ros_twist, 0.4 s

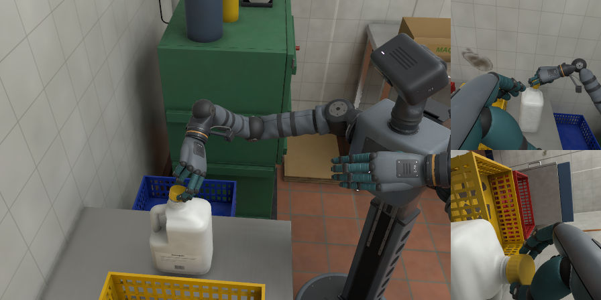R 585 -280 283, 64 -8 -76, 32 93 17, 40, tips 15 19 124, 23 74 125, 6 75 126, -10 43 56, -22 42 51. L 343 60 472, -15 -73 -66, -87 41 -26, 96, tips 15 12 123, 21 -106 124, 4 -106 125, -13 -107 122, -28 -104 102. Camera 976 388 1073, -48 -59 -65, -77 64 -1

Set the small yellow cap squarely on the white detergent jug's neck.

right_twist: {linear: {x: 0.015, y: 0.002, z: -0.007}, angular: {x: -0.05, y: 0.29, z: 0.00}}
right_gripper: {position: 0.025}
right_thumb: {thumb_x: 0.000, thumb_y: 0.000, thumb_z: 0.000}
right_index: {index_x: 0.000, index_y: 0.000, index_z: 0.000}
right_middle: {middle_x: 0.000, middle_y: 0.000, middle_z: 0.000}
right_ring: {ring_x: 0.000, ring_y: 0.000, ring_z: 0.000}
right_little: {little_x: 0.000, little_y: 0.000, little_z: 0.000}
left_twist: {linear: {x: -0.001, y: -0.001, z: 0.000}, angular: {x: 0.00, y: 0.00, z: 0.00}}
left_gripper: {position: 0.096}
left_thumb: {thumb_x: 0.000, thumb_y: 0.000, thumb_z: 0.000}
left_index: {index_x: 0.000, index_y: 0.000, index_z: 0.000}
left_middle: {middle_x: 0.000, middle_y: 0.000, middle_z: 0.000}
left_ring: {ring_x: 0.000, ring_y: 0.000, ring_z: 0.000}
left_little: {little_x: 0.000, little_y: 0.000, little_z: 0.000}
